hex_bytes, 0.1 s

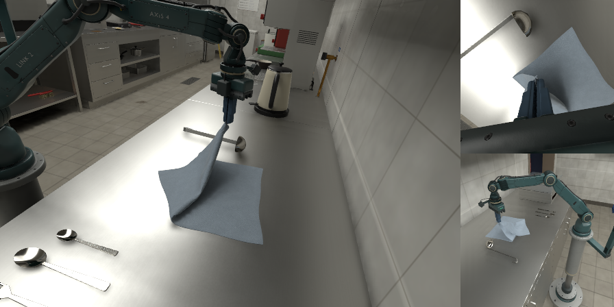R 28 274 656, 3 100 1, 80 -1 -60, 3. Camera 433, 6 51 86, 99 -12 0

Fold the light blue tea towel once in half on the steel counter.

8608828A87BD8518CFF44
